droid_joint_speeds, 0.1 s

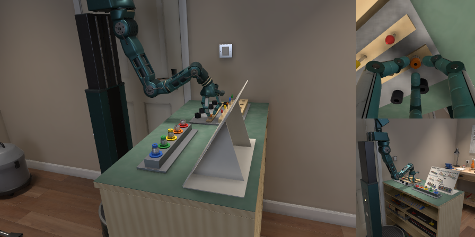R joints -4 16 104 17 -83 157, 512 59 914, 0 0 -100, -87 -50 0, 29, tips 0 -21 153, 20 11 153, -20 12 153. Torso joints 730. Base. Camera 905 -1141 1332, -41 85 -33, 91 42 -7

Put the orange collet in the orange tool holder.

[0.00, -0.03, -0.08, 0.00, 0.10, -0.03, 0.88, 0.000, 0.014, 0.000, 0.000, 0.000, 0.000, 0.013, -0.007, -0.002, 0.000, 0.000, 0.000, 0.00]
